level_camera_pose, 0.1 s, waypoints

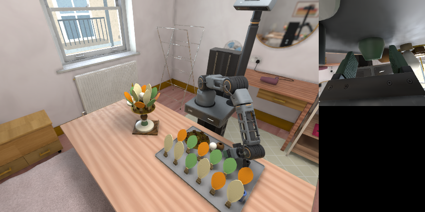R 416 736 625, -13 77 63, -98 0 -19, 71. Base. Camera 1573, -1 54 84, 100 1 0
R604684406487577563402500481071 B500500500

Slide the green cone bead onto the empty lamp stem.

R603687406488577563402500481066
